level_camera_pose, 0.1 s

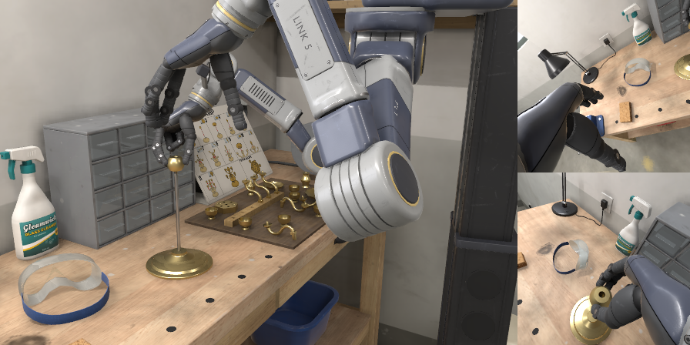R -184 282 1083, 5 90 -43, -99 9 7, 28, tips 15 25 124, 24 67 125, 6 69 125, -10 43 56, -22 42 51. L -82 123 694, 0 100 0, 96 0 -28, 96, tips 15 12 123, 21 -106 124, 4 -106 125, -13 -107 122, -28 -104 102. Base. Camera 536, 0 28 96, 100 0 0
R454571521505590457401509507028t500500500i500500500m500500500r500500500l500500500 L479531423500600500596500472096t500500500i500500500m500500500r500500500l500500500 B500500500

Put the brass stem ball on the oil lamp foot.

R454573521505590457401509507013t503524492i498489497m500488495 L480531423500600500596500472096
